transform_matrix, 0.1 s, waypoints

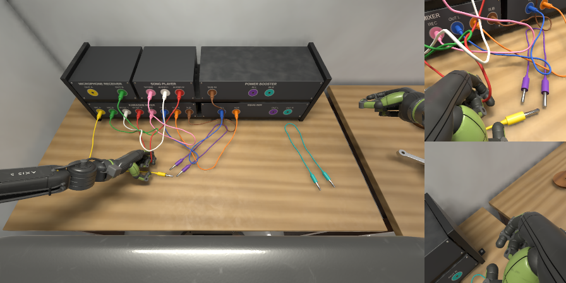R 462 -430 262, 54 52 -66, 56 -81 -18, 14, tips 17 26 106, 17 67 108, 6 43 74, -10 40 66, -22 39 59. L 346 216 27, -10 -52 -85, -98 19 0, 14, tips 17 -26 106, 17 -68 108, 6 -44 74, -10 -41 66, -21 -39 59. Base. Head 0 58. Camera 90 0 640, 53 0 -85, 0 -100 0
right matrix: 0.628 0.556 0.544 0.462 0.273 -0.812 0.515 -0.430 0.729 -0.175 -0.662 0.262; gripper: 0.014; thumb: 0.017 0.026 0.106; index: 0.017 0.067 0.108; middle: 0.006 0.043 0.074; ring: -0.010 0.040 0.066; little: -0.022 0.039 0.059
left matrix: -0.159 -0.982 -0.098 0.346 -0.834 0.187 -0.519 0.216 0.528 -0.001 -0.849 0.027; gripper: 0.014; thumb: 0.017 -0.026 0.106; index: 0.017 -0.068 0.108; middle: 0.006 -0.044 0.074; ring: -0.010 -0.041 0.066; little: -0.021 -0.039 0.059
base: 0.000 0.000 0.000
head: 0.002 1.017

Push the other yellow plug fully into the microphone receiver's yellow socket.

right matrix: 0.625 0.560 0.544 0.461 0.271 -0.809 0.522 -0.429 0.732 -0.179 -0.657 0.263; thumb: 0.017 0.027 0.107; middle: 0.006 0.044 0.074; ring: -0.010 0.041 0.066; little: -0.021 0.039 0.060
left matrix: -0.157 -0.983 -0.097 0.344 -0.834 0.185 -0.519 0.209 0.528 0.000 -0.849 0.024; gripper: 0.015; thumb: 0.018 -0.026 0.106; middle: 0.005 -0.043 0.074; ring: -0.010 -0.041 0.065
base: 0.000 0.000 -0.001
head: 0.009 1.007
